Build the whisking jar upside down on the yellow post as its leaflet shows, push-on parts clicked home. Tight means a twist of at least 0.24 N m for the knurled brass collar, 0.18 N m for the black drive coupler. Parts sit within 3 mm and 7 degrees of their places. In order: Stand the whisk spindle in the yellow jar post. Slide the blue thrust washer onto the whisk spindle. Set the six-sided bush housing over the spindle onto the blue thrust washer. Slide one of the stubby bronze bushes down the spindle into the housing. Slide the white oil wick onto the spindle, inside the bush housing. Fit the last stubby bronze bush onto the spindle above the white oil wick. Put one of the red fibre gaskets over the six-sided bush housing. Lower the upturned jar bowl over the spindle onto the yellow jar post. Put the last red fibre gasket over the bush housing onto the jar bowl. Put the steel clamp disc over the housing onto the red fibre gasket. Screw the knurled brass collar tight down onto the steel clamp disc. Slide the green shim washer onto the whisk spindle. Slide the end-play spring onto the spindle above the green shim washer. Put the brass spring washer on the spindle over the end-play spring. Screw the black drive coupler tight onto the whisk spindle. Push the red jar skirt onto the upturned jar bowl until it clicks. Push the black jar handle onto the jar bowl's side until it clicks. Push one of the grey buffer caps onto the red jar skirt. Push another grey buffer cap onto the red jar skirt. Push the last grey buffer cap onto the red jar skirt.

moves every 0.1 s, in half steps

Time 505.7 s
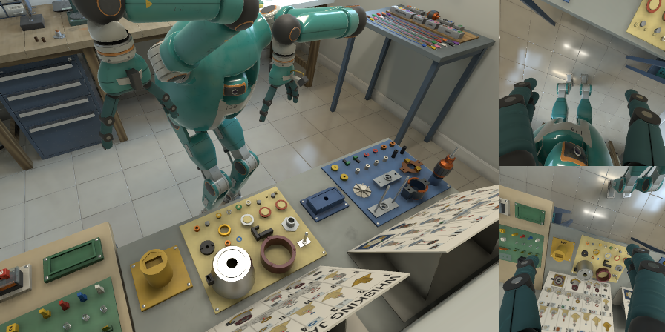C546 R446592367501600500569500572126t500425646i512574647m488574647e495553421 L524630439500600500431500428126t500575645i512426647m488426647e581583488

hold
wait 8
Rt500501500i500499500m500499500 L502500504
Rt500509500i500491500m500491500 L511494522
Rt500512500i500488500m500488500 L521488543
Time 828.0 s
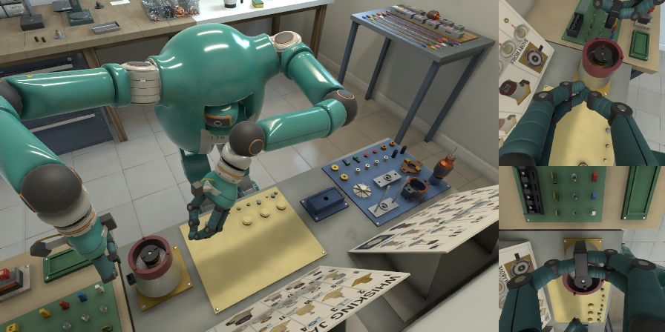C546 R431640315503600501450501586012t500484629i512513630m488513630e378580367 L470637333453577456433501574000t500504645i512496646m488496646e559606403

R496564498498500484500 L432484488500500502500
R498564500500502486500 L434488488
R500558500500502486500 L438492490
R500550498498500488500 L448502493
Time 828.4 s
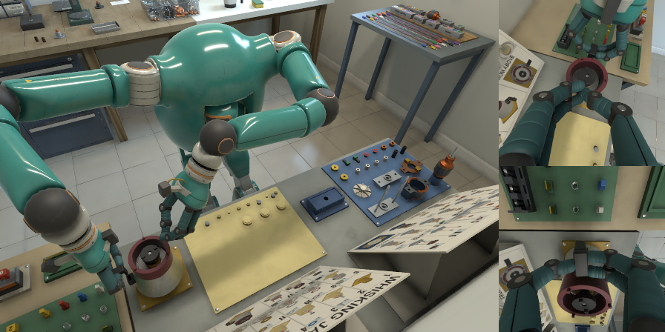C546 R431653314514599499451507587012t500484629i512513630m488513630e374583369 L457635330452577457433500574000t500504645i512496646m488496646e545604400

R500538500 L470518497
R500526502 L490526498
R502514500 L500524498
R500504500 L502516500
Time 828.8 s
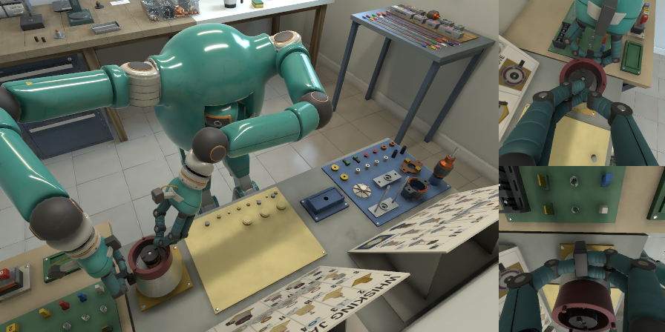C546 R431657314515599499451509587012t500484629i512513630m488513630e374584369 L454640330452576457433500574000t500504645i512496646m488496646e542606399

L500510500
L500504500
hold
hold
Rt500513494i500486492m500488493
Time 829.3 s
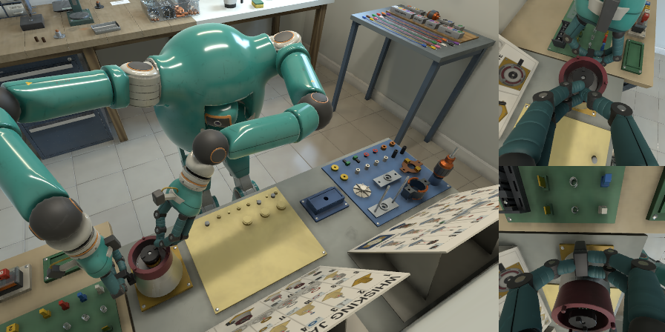C546 R431657315515599499451509587012t500484629i512513630m488513630e374584369 L454641330452576457433500574000t500504645i512496646m488496646e542606399

L500502500
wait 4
L500504500
hold
L500504500500502500500
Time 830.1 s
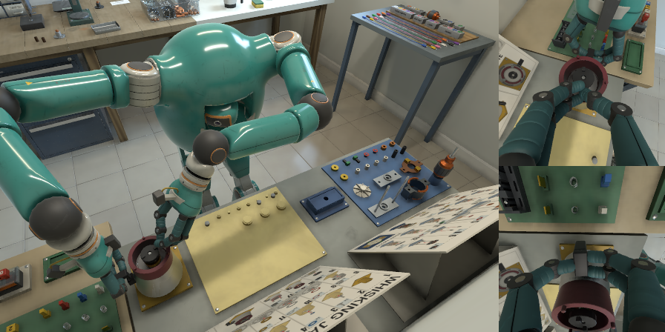C546 R431657315515599499451509587012t500484629i512513630m488513630e374584369 L454641330452576456433500574000t500504645i512496646m488496646e542606400

hold
hold
R500504500
R500506500
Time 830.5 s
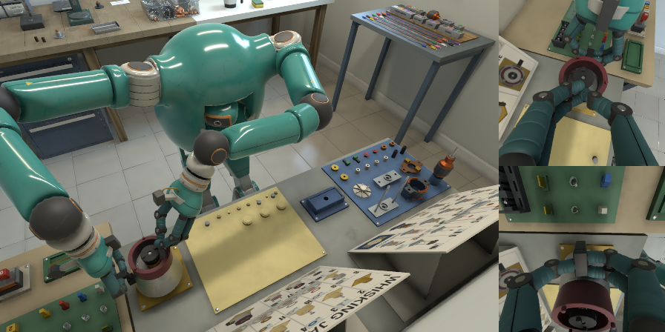C546 R431657315515599499451509587012t500484629i512513630m488513630e374584369 L454641330452576457433500574000t500504645i512496646m488496646e542607400

R500506500
R500504498
R498502500
R496502502
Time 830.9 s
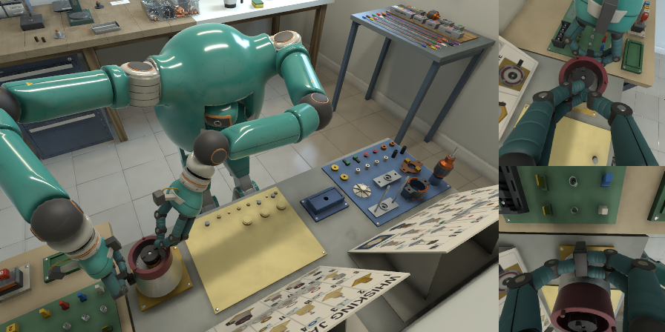C546 R431658315515599499451509587012t500484629i512513630m488513629e374584369 L454641330452576457433500574000t500504645i512496646m488496646e542607400

R494502502
R494502502
R494502502
R494502502
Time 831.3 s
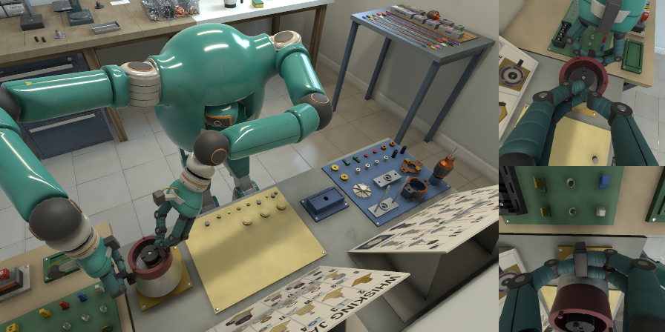C546 R430658315515599499451509587012t500484629i512513630m488513629e373584369 L454641330452576457433500574000t500504645i512496646m488496646e542607400

R498502502502500508500
R502502500502500516500
R504502500503498520500
R506502500503498522500
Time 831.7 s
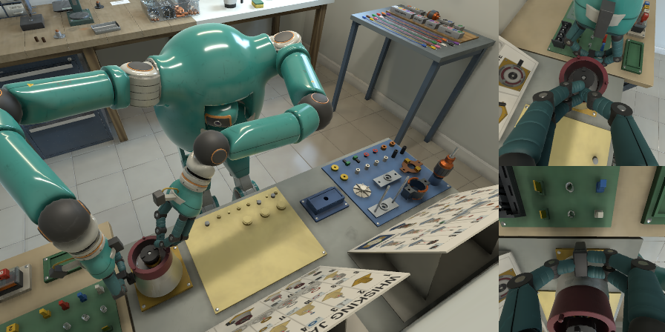C546 R430659315506600500450503587012t500484629i512513630m488513629e376584367 L454641330452576457433500574000t500504645i512496646m488496646e542607399

R506504500501500520500
R506504500500500514500e526492483
hold
R502498500500500502500
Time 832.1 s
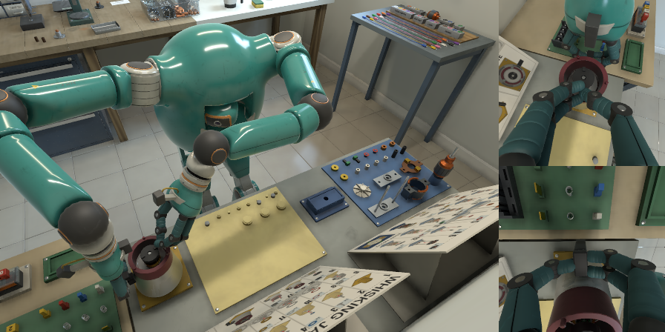C546 R431659315496600501450497586012t500484629i512513630m488513629e381583363 L454641330452576457433500574000t500504645i512496646m488496646e542607399

R500500500
hold
hold
R500502502500502500500 L500502502
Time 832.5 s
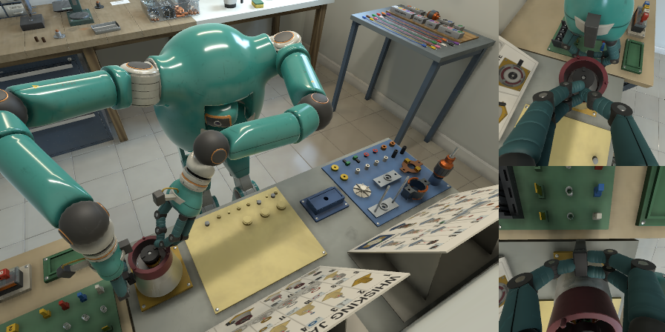C546 R431659315496600501450497587012t500484629i512513630m488513629e381583363 L454641330452576457433500574000t500504645i512496646m488496646e542607399

R498504504500506500500 L500500502
R498504504500506500500
R498504504500506500500
R498506504
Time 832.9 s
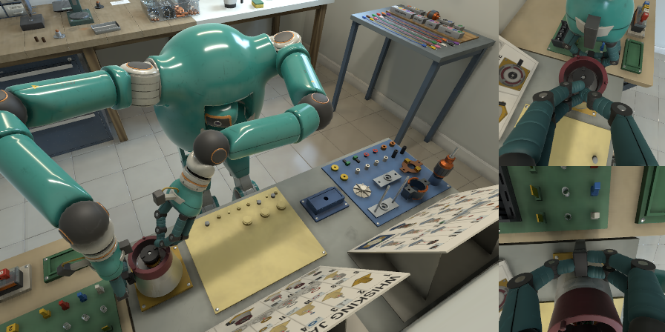C546 R431660315496600501454497589012t500484629i512513630m488513629e380583364 L454641330452576457433500574000t500504645i512496646m488496646e542607399

R500508504
hold
R500504502
hold
hold
